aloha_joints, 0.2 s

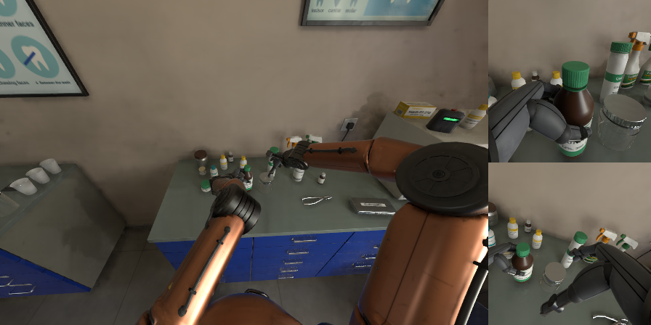R joints 15 27 21 105 -71 17 83, 582 -151 253, 14 41 -90, 95 -32 0, 81, tips 12 -10 103, 20 89 104, 5 89 105, -8 34 55. L joints -40 85 -60 80 143 50 -59, 669 -56 111, 18 -76 -63, -98 -16 -8, 48, tips 13 -7 104, 18 -66 105, 3 -69 105, -10 -67 102. Torso joints 201. Camera 66 -5 720, 76 -4 -64, -6 -100 0
[-0.703, 1.486, -1.052, 1.404, 2.499, 0.880, -1.029, 0.60, 0.013, -0.007, 0.104, 0.018, -0.066, 0.105, 0.003, -0.069, 0.105, -0.010, -0.067, 0.102, 0.269, 0.465, 0.363, 1.828, -1.234, 0.289, 1.441, 1.00, 0.012, -0.010, 0.103, 0.020, 0.089, 0.104, 0.005, 0.089, 0.105, -0.008, 0.034, 0.055, 0.201]

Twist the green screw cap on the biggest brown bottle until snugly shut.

[-0.711, 1.518, -1.039, 1.303, 2.599, 0.658, -0.982, 0.41, 0.015, -0.049, 0.092, 0.017, -0.042, 0.099, 0.004, -0.055, 0.101, -0.009, -0.059, 0.101, 0.582, 0.446, 0.570, 1.874, -1.026, 0.163, 1.196, 1.00, 0.012, -0.010, 0.103, 0.020, 0.090, 0.105, 0.005, 0.089, 0.105, -0.008, 0.034, 0.055, 0.201]
